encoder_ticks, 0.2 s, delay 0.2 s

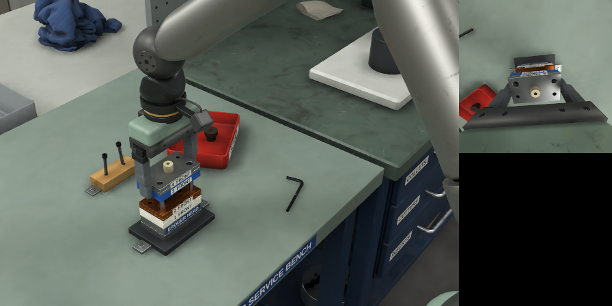R joints 15 35 22 98 -16 51 14, 576 10 110, 0 0 -100, 1 100 0, 92. Torso joints 572. Camera -35 583 741, 53 -63 -58, -77 -64 0
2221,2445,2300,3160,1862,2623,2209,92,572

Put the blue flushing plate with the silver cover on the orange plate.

2221,2446,2299,3164,1861,2618,2209,75,572
